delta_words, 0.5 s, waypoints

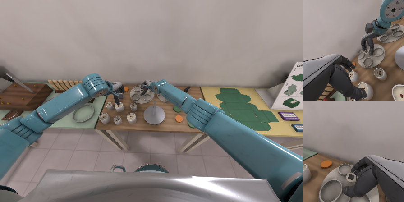R -68 550 506, -56 83 2, 4 0 100, 49, tips 15 15 124, 21 78 126, 4 79 125. L -181 458 371, 0 100 1, -9 0 -100, 70, tips 15 -4 125, 21 -89 125, 4 -89 125. Base. Head 2 53. Camera 1372, 0 80 60, 100 0 0

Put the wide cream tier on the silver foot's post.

R down 2 tipaway 0 open 1t499500500i500500500m500500500 L right 1t500500500i500500500m500500500
